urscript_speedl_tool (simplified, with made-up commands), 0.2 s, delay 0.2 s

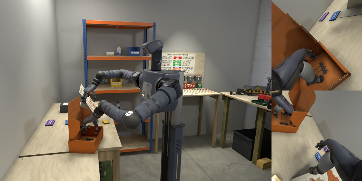R -361 404 1552, -6 99 9, -72 2 -69, 74, tips 15 2 125, 24 91 125, 6 91 126, -10 41 66, -21 39 60. L -299 544 1271, 0 100 -1, 98 0 -19, 64, tips 15 -7 124, 23 -87 125, 6 -87 125, -10 -40 66, -21 -39 59. Base. Camera 607, 0 20 98, 100 -1 0

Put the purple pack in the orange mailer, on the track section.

right: speedl(in_tool([-0.094, 0.167, 0.120, 0.11, -0.40, 0.41]), a=5)
right: rq_move(59)
right: set_thumb([0.000, 0.000, 0.000])
right: set_index([0.000, 0.000, 0.000])
right: set_middle([0.000, 0.000, 0.000])
right: set_ring([0.000, 0.000, 0.000])
right: set_little([0.000, 0.000, 0.000])
left: speedl(in_tool([-0.008, 0.008, -0.126, -0.03, 0.05, 0.00]), a=5)
left: rq_move(83)
left: set_thumb([0.000, 0.000, 0.000])
left: set_index([0.000, 0.000, 0.000])
left: set_middle([0.000, 0.000, 0.000])
left: set_ring([0.000, 0.000, 0.000])
left: set_little([0.000, 0.000, 0.000])
set_base([0.000, 0.000, 0.00])
